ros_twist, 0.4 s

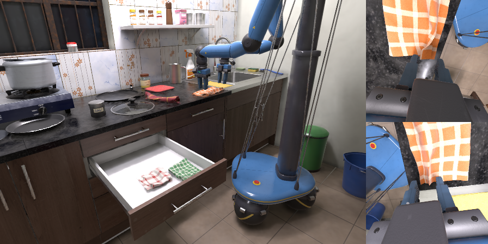R 344 -184 865, 9 8 -99, 84 -54 3, 35. L 456 -10 865, -4 -11 -99, -84 54 -3, 35. Base. Camera 267 1377 1182, 22 -90 -37, -97 -22 -4

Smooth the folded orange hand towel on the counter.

right_twist: {linear: {x: 0.024, y: -0.014, z: 0.065}, angular: {x: 0.04, y: -0.09, z: 0.00}}
right_gripper: {position: 0.035}
left_twist: {linear: {x: 0.025, y: -0.015, z: 0.066}, angular: {x: -0.10, y: -0.01, z: 0.00}}
left_gripper: {position: 0.035}
cmd_vel: {linear: {x: 0.000, y: 0.000}, angular: {z: 0.000}}
